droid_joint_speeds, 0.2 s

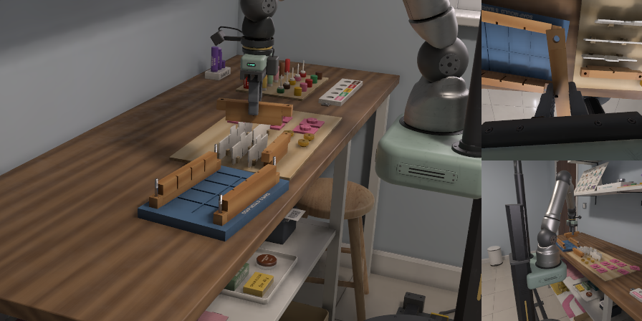R joints -25 22 24 108 -11 52 44, 378 330 172, 0 0 -100, 18 -98 0, 19. Torso joints 502. Base. Camera -175 1776 639, 35 -87 -36, -92 -39 4

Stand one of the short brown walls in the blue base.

[-0.39, 0.34, -0.29, -0.22, -0.07, -0.13, 1.16, 1.00, 0.000, 0.000, 0.000, 0.00]
